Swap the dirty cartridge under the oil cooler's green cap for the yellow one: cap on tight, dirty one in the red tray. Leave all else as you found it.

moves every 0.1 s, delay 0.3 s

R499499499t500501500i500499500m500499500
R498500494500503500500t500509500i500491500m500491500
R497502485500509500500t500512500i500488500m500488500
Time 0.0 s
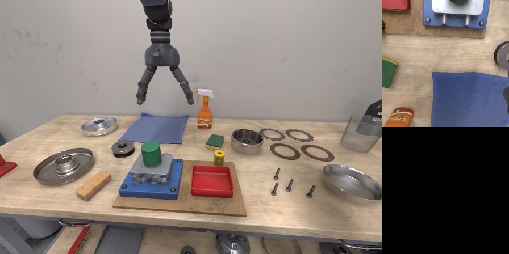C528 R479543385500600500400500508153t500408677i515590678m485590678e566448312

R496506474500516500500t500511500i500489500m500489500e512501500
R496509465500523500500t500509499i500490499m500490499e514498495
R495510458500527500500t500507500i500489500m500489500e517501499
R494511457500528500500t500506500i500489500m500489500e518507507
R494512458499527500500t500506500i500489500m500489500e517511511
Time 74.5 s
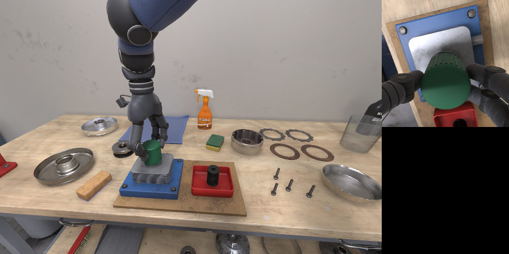C528 R471571349500600500541500591050t500463676i515534677m485534677e561435293

R499499500501552500500t500510498i500496499e511512518
R499499499501552500500
R499499499500552499500m500495499
R499499500500552500500e508513517
R499499499500552500500
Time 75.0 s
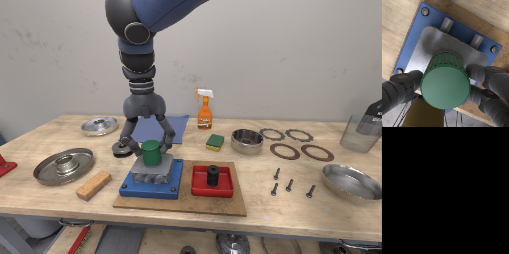C528 R470571349500600500597500524050t500462676i515535677m485535678e567441302

R500499499500551500500
R500499499500551500500e506513516
R499499499500552499500
R499499499500552499500e504513515
R499499499500551500500
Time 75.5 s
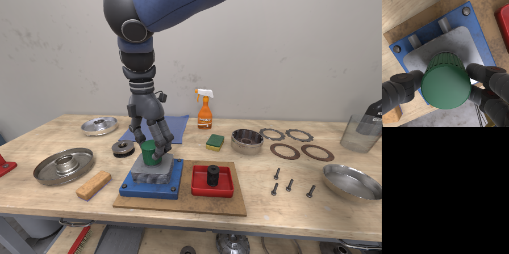C528 R471571349499600500576500435051t500462676i515535677m485535678e572448311

R499500499500551500500e505513514
R499499499500550500500
R499499498500549499500
R499499498500549499500e502512513
R498500498500549499500
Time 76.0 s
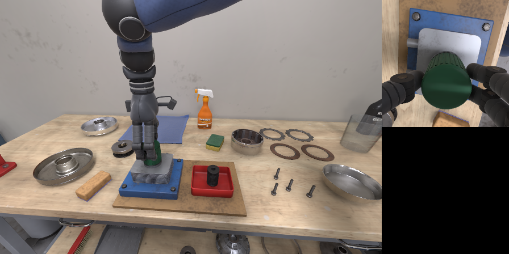C528 R471571349499600500491500400050t500463676i515535677m485536678e575454318

R498499498500549500500e503512512
R498499499500549500500
R498500499500549500500
R498500499500549499500e502512511
R498499499500549499500
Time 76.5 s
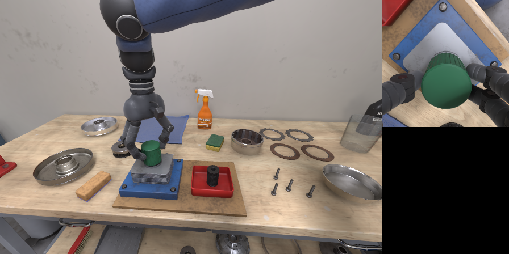C528 R471571349500600500416500446050t500463676i515535677m485536678e577461325

R498499499500549500500e501511509
R498500499500545500500t500505499i500497500m500497500e502506504
R499499499500537500500t500501500i500500501m500500501e500501501
R498499499500525500500t500499500i500502500m500502500
Rt500498500i500503500m500503500
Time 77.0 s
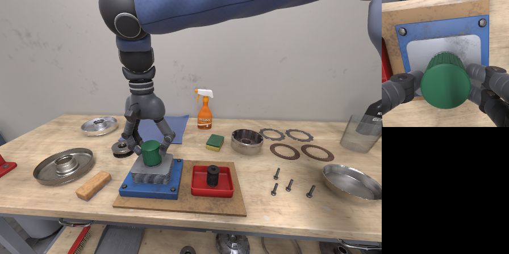C528 R471571349500600500405500532051t500462676i515535677m485535677e578467330

R499500500500496500500t500497500i500504500m500504500
R499499499501481499500t500496500i500505500m500505500
R499499499500467500500t500495500i500505500m500505500e498492493
R499499498500457500500t500497500
R499499499500453500500
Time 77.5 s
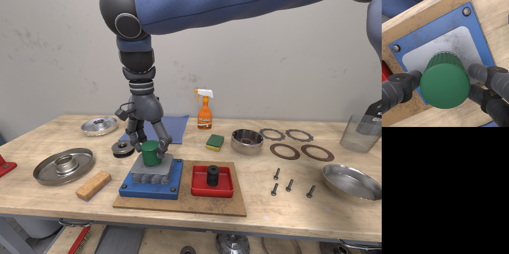C528 R470571349500600500415500553057t500459677i515538678m485539678e578467331

R499499499500451500500e498489490
R499499499500451500500
R499499499500451500500
R499499499500451500500e497489489
R499499500500451500500
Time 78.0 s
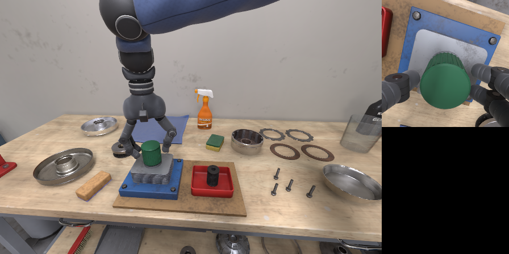C528 R471571349500600500403500474065t500455677i515542678m485543678e577462326

R499498499500451500500e497488487
R499499499500451500500
R499499499500451500500e496488488
R499499499500451500500
R499498499500450501500e496488487
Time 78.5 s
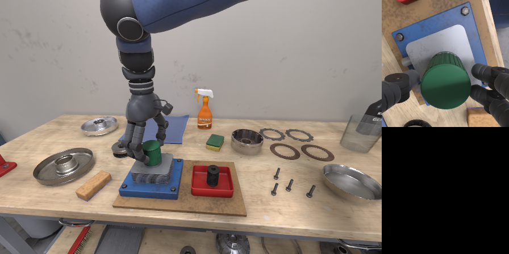C528 R471571349500600500461500408065t500455677i515542678m485543678e575455320

R499499500500449501500
R499498499500449500500
R499499499500449500500e492488485
R498499499500449500500
R499499499500448500500
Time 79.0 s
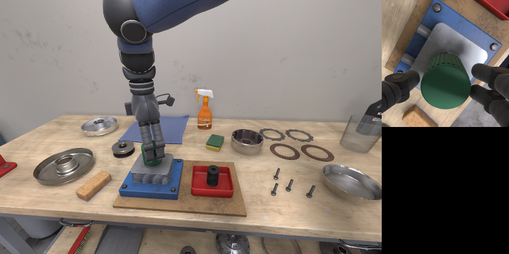C528 R471571349500600500550500414065t500455677i515542678m485543678e572449312

R499499499500448501500e493489485
R499499499500449501500
R499498499500449500500
R499499499500449500500
R499499499500449500500e489490483
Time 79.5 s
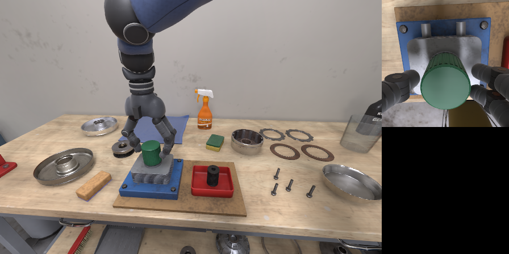C528 R471571349500600499600500491065t500455677i515542678m485543678e567442304

R500499499500449500500
R499498499500449500500
R498499499500456501500e496496494
R499500499500467501500t500502500i500499500m500499500e506505509
R500499500500480500500t500505500i500495500m500495500e509507513
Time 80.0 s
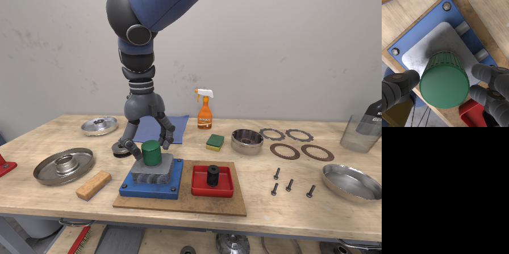C528 R471571349500600500566500576065t500455677i515543678m485543678e562436295

R500499500500489500500
R498499499t500505500m500495500
Rt500501500i500500501m500499500
Rt500509498i500494499m500494499
Rt500518495i500487497m500487497
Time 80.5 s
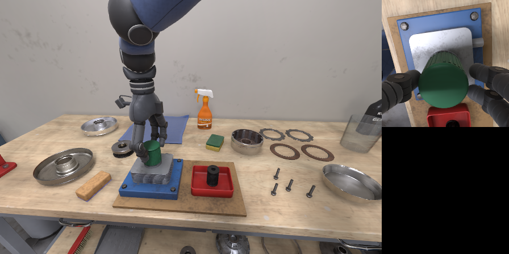C528 R471571349500600500526500597058t500459677i515539678m485539678e562436295

Rt500524493i500482496m500483496
R499499500500511500500t500519495i500489498m500489498
R499498500500526500500t500515497i500491499m500491499
R499499500500539500500t500513498i500493499m500493499
R499499500500547500500t500512498i500493499
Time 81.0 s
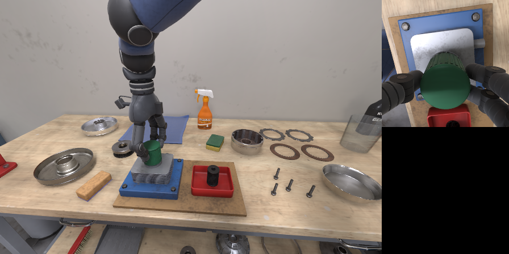C528 R471571349500600500528500596049t500462676i515534677m485534677e562436295

R499499500500551499500t500511498i500495499m500494499e508511517
R499499499500553499500t500509498i500496499m500496499
R499499499500553500500t500508499i500497500m500497500
R499500500500552500500t500507499e510513517
R500499499500552500500
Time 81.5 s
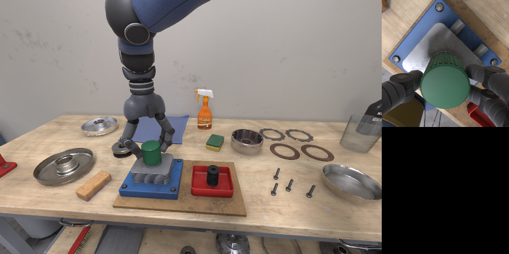C528 R470571349500600500587500549050t500462676i515534678m485534678e567441302

R499499499500551499500
R499500499500551499500t500506498i500498499m500497499e506513517
R499500499500551500500t500505499m500498499
R499500499501551500500t500504499e506513515
R499499499500551499500t500506499
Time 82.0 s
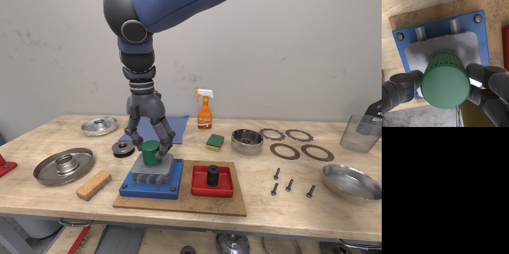C528 R471571349500600500590500457051t500462677i515535678m485535678e572448311

R499500499500550499500t500509498i500495499m500495499
R499500499500549500500t500510498i500494499m500493499e505513513
R499499499500549500500
R499499498500550500500i500493499
R499500499500550499500i500494499e502512513
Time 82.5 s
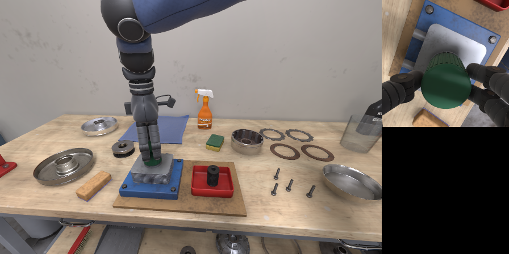C528 R471571349500600500519500402051t500462676i515535677m485535678e575455319

R499499499500549499500t500508498m500494499
R498499498500549499500t500507499i500495499m500495499
R499500499500549500500e503513511
R499500499500549500500t500507499i500496500
R498499498501549500500
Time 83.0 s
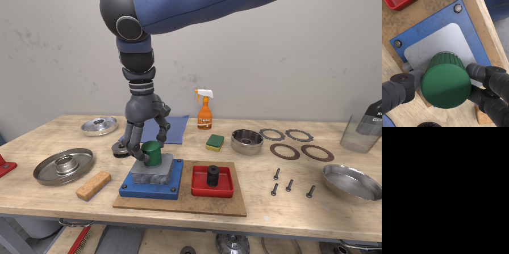C528 R471571349500600500434500425050t500462676i515535678m485535678e577461325

R498500499500549499500e501512510
R498500499500549499500t500506499i500496499m500496499
R499500499500548500500t500505499i500498499m500497499e501509508
R499500499500541500500t500502500i500499500m500499500e501502502
R499500499500531500500t500499500i500501500m500501500
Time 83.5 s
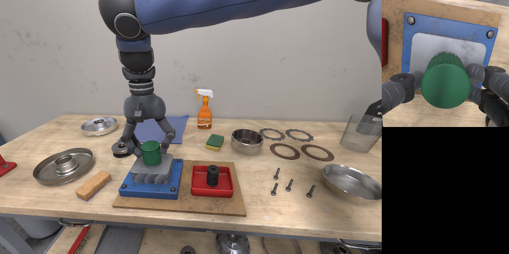C528 R470571349500600500401500515051t500462677i515535678m485535678e578468331

R499499499500518500500t500498500i500502500m500502500
R499500500500505500500t500497500i500503500m500503500
R499499500500490500500t500496500i500505500m500504500
R498499499500477500500t500495500i500506500m500506500e499493495
R499499498500465500500t500497500
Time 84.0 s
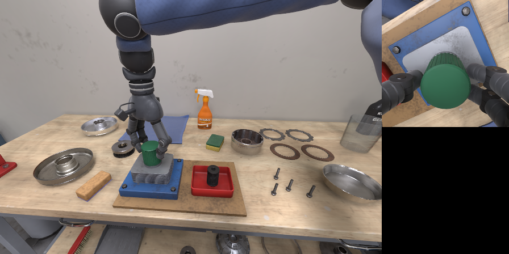C528 R471571349500600500419500559054t500460677i515536678m485536678e579469332

R499499498500456500500
R499499499500452500500e498490490
R499499500500450500500
R499499499501449500500
R499499499500449500500e498488490
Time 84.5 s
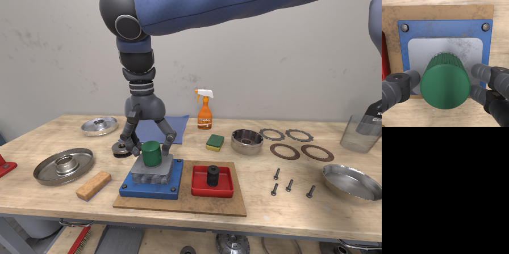C528 R471572349500600500400500506064t500456677i515542678m485542678e578466330

R499499499500450500500
R498499499500450500500e497488489
R499500499500450500500
R499499499500450500500e497488488
R499499499500449500500
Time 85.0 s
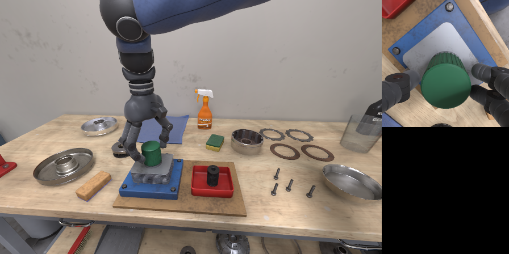C528 R471571349500600500436500423064t500456677i515542678m485542678e576460324

R499498499500449500500
R499499499500449500500e497488487
R499499500500450501500
R499498499500450500500e495488486
R499499499500449500500
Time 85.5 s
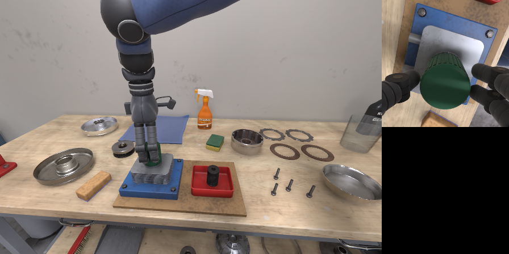C528 R471572349500600500525500403064t500456677i515542678m485542678e574453317

R499499499500449500500e493488485
R499499499500450500500
R499499499500449500500
R499499499500449501500e492489485
R499499499500449501500
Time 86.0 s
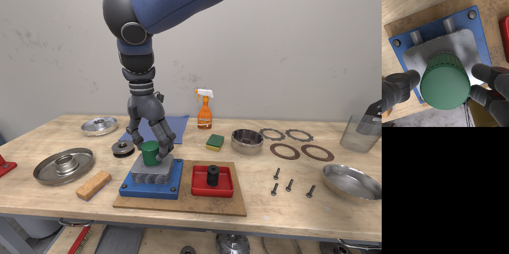C528 R471572349500600500593500462064t500456677i515542678m485542678e570446309

R499499499500450500500
R499499499500450500500
R498499499500450500500e489489483
R499499500500457500500
R499499499500468500500t500501500i500499501m500500501
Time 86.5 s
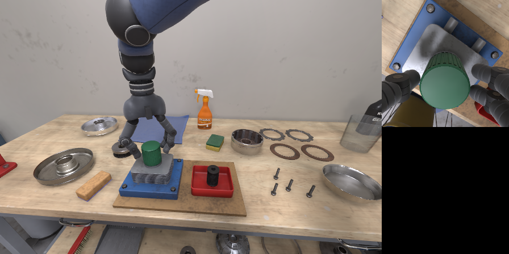C528 R471572349500600500585500553064t500456677i515543678m485542678e565440301

R499499499500481500500t500510500i500491501m500491501
R500499499500490500500t500512500i500488500m500488500
Rt500502500i500498500m500499500
R499499500500499500500t500508497i500495498m500496498
Rt500521493i500487496m500487496
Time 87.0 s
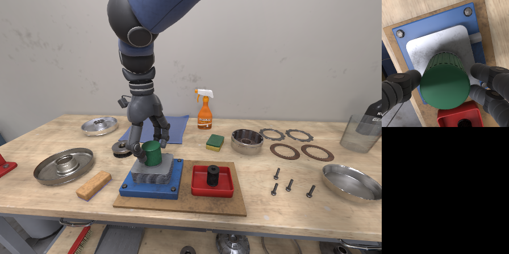C528 R471572349500600500540500591056t500460677i515539679m485539679e561436294

Rt500533488i500477493m500476493
Rt500533488i500478493
R499499500500509500500t500535487i500476493m500476493
R499498500500522500500i500476493
R500498500500535500500e508507512
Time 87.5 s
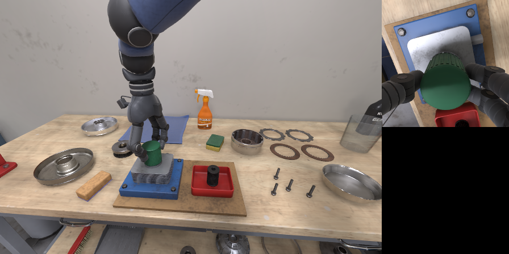C528 R471572349500600500538500593048t500463676i515533677m485534677e561436294

R500499500501546500500
R500499500501552500500
R500498500500553500500e511513519
R500499500500553500500
R499499499500553500500
